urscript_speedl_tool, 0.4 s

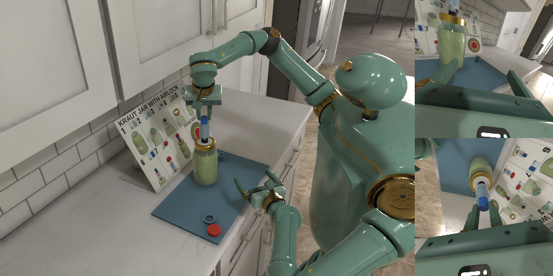R -21 529 939, -1 95 31, -100 -1 -1, 22. L 143 720 847, -35 0 94, 94 0 35, 110. Base. Camera 1730, -1 55 84, 100 2 0

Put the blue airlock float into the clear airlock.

speedl(in_tool([0.006, 0.000, 0.023, 0.00, 0.00, 0.00]), a=5) # right
rq_move(232) # right
speedl(in_tool([0.000, 0.000, 0.000, 0.00, 0.00, 0.00]), a=5) # left
rq_move(0) # left
set_base([0.000, 0.000, 0.000])
